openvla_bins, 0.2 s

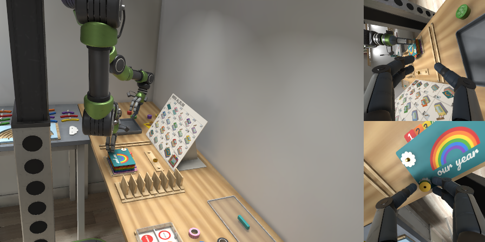R -348 131 1531, -12 92 38, -3 38 -92, 30, tips 0 -24 146, 12 23 147, -12 23 146. L -281 -50 1777, -26 77 -59, -7 59 80, 40, tips 0 29 146, 12 -28 147, -12 -28 147. Base. Camera 1629, 12 -91 -39

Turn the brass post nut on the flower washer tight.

128 128 128 128 128 128 43 128 132 128 128 123 128 128 125 128 128 128 128 128 128 128 82 128 128 128 128 128 128 128 128 128 128 128 128
